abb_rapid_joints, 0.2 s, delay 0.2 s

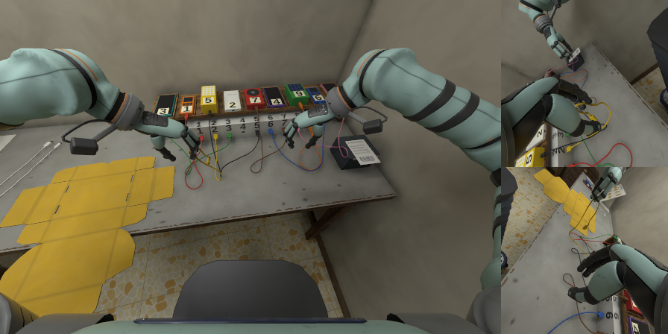R joints 67 65 -43 115 126 -83 5, 429 -130 218, 0 0 -100, 17 99 0, 28, tips 13 19 104, 20 59 105, 5 60 105. L joints 79 86 -57 131 128 -64 7, 370 157 242, 0 0 -100, -30 96 0, 30, tips 12 -18 105, 20 -61 106, 5 -61 105. Torso joints 268. Base. Head 0 48. Camera 123 0 536, 59 0 -81, 0 -100 0
T_ROB_R: MoveAbsJ [66.5,65.0,-42.7,114.7,125.8,-82.9,4.9], vmax, fine, tool0;
T_ROB_R: g_MoveTo 28.4;
T_ROB_R: Set_thumb [13.1,18.6,104.3];
T_ROB_R: Set_index [19.6,59.4,105.3];
T_ROB_R: Set_middle [5.0,59.9,105.3];
T_ROB_L: MoveAbsJ [78.6,85.7,-56.9,130.5,128.0,-64.5,7.1], vmax, fine, tool0;
T_ROB_L: g_MoveTo 30.2;
T_ROB_L: Set_thumb [12.4,-18.0,104.9];
T_ROB_L: Set_index [20.5,-60.6,105.7];
T_ROB_L: Set_middle [5.1,-61.0,105.1];
Set_torso [267.8];
Set_base [0.0,0.0,0.0];
Set_head [-0.1,48.1];

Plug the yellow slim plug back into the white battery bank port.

T_ROB_R: MoveAbsJ [66.5,64.9,-42.7,114.6,125.9,-82.9,4.8], vmax, fine, tool0;
T_ROB_R: g_MoveTo 28.2;
T_ROB_R: Set_thumb [13.8,18.2,104.0];
T_ROB_R: Set_index [19.6,59.3,105.4];
T_ROB_L: MoveAbsJ [77.5,81.1,-58.8,129.9,122.1,-63.0,9.1], vmax, fine, tool0;
T_ROB_L: Set_thumb [12.5,-17.4,104.8];
T_ROB_L: Set_index [20.4,-60.5,105.7];
T_ROB_L: Set_middle [5.2,-60.6,105.0];
Set_base [-0.1,0.0,0.0];
